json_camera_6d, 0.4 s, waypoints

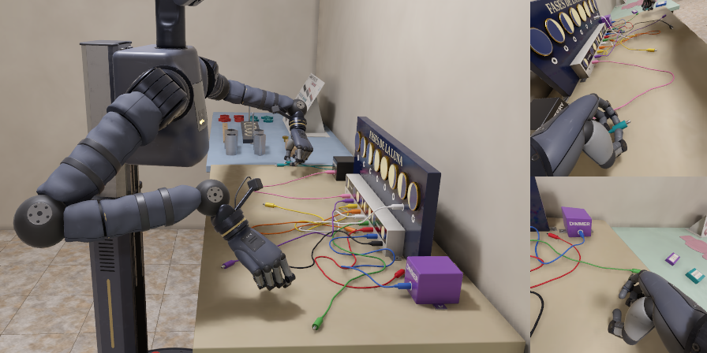R 21 219 1091, 22 83 51, 72 22 -66, 10, tips 17 29 107, 18 65 107, 7 43 74, -10 40 66, -21 39 59. L 88 -37 1895, -34 92 17, -48 -33 81, 0, tips 17 -36 105, 19 -56 107, 6 -44 64, -10 -41 57, -21 -40 52. Base. Camera 558, 2 -96 -30
{"right": {"position": [0.021, 0.219, 1.091], "rotation": [0.664, -0.511, 0.546, 0.715, 0.222, -0.663], "gripper": 0.010, "thumb": [0.017, 0.029, 0.107], "index": [0.018, 0.065, 0.107], "middle": [0.007, 0.043, 0.074], "ring": [-0.010, 0.040, 0.066], "little": [-0.021, 0.039, 0.059]}, "left": {"position": [0.088, -0.037, 1.895], "rotation": [-0.808, -0.199, -0.554, -0.477, -0.329, 0.815], "gripper": 0.000, "thumb": [0.017, -0.036, 0.105], "index": [0.019, -0.056, 0.107], "middle": [0.006, -0.044, 0.064], "ring": [-0.010, -0.041, 0.057], "little": [-0.021, -0.040, 0.052]}, "base": [0.000, 0.000, 0.000]}

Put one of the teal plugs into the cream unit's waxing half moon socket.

{"right": {"position": [0.021, 0.219, 1.091], "rotation": [0.664, -0.511, 0.546, 0.715, 0.222, -0.663], "gripper": 0.010, "thumb": [0.017, 0.029, 0.107], "index": [0.018, 0.065, 0.107], "middle": [0.007, 0.043, 0.073], "ring": [-0.010, 0.040, 0.066], "little": [-0.021, 0.039, 0.058]}, "left": {"position": [0.100, -0.024, 1.855], "rotation": [-0.474, -0.081, -0.877, -0.834, -0.276, 0.477], "gripper": 0.000, "thumb": [0.021, -0.058, 0.091], "index": [0.024, -0.033, 0.090], "middle": [0.006, -0.045, 0.063], "ring": [-0.010, -0.042, 0.057], "little": [-0.021, -0.041, 0.051]}, "base": [0.000, 0.000, 0.000]}
